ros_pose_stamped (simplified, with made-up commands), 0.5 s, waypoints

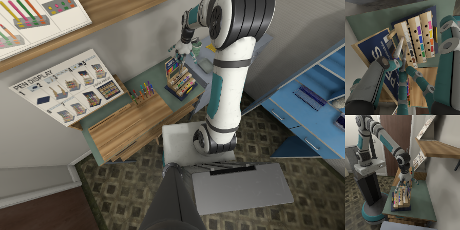R 631 54 1099, 6 12 -99, -86 51 1, 14, tips 0 -15 146, 101 -33 138, 10 12 147, -8 13 147, -100 -33 139. Base. Camera -2 181 1706, 36 -4 -93, -11 -99 0
pose: {position: {x: 0.6307, y: 0.0540, z: 1.0994}, orientation: {x: -0.494, y: 0.867, z: 0.037, w: 0.054}}
gripper: {position: 0.0144}
thumb: {thumb_x: 0.0000, thumb_y: -0.0148, thumb_z: 0.1463}
index: {index_x: 0.1014, index_y: -0.0332, index_z: 0.1381}
middle: {middle_x: 0.0098, middle_y: 0.0122, middle_z: 0.1471}
ring: {ring_x: -0.0085, ring_y: 0.0125, ring_z: 0.1468}
little: {little_x: -0.0999, little_y: -0.0326, little_z: 0.1389}
base: {forward: 0.0000, left: 0.0000, turn_left: 0.000}

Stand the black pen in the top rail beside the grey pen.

pose: {position: {x: 0.6227, y: 0.0572, z: 1.1290}, orientation: {x: -0.494, y: 0.867, z: 0.037, w: 0.054}}
gripper: {position: 0.0148}
thumb: {thumb_x: 0.0000, thumb_y: -0.0150, thumb_z: 0.1464}
index: {index_x: 0.1127, index_y: -0.0364, index_z: 0.1295}
middle: {middle_x: 0.0096, middle_y: 0.0120, middle_z: 0.1472}
ring: {ring_x: -0.0087, ring_y: 0.0126, ring_z: 0.1468}
little: {little_x: -0.1128, little_y: -0.0367, little_z: 0.1293}
base: {forward: 0.0000, left: 0.0001, turn_left: 0.000}
